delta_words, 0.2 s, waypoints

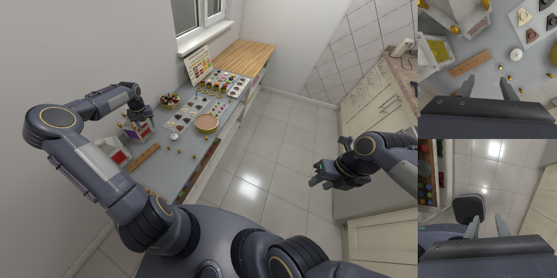R 379 473 171, 0 100 0, 97 0 -24, 35. L -343 565 530, -1 100 -1, 93 2 37, 58. Base. Head 14 52. Camera 787, 0 79 62, 100 0 0

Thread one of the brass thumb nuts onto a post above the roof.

R near 1 tipaway 0 L right 33 down 2 away 11 tipaway 0 B500500500
